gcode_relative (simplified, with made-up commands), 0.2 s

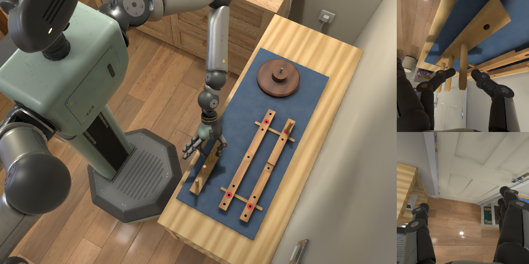R 446 -491 455, 74 -11 -67, 17 -92 34, 126, tips 0 -75 145, 23 74 147, 0 74 147, -23 74 147. L 429 130 101, 36 -48 -80, 80 59 0, 29, tips 0 25 145, 23 -103 129, 0 -21 147, -23 -103 129. Base. Camera 614 -245 1417, -19 30 -93, 86 51 -1

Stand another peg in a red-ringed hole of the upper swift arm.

T2 G91 G1 X0.7 Y-1.6 Z-2.0 A0.0 B0.0 C0.0 S19.6
T2 M100 (thumb) 0.0 -2.7 0.0
T2 M100 (middle) 0.0 2.8 0.0
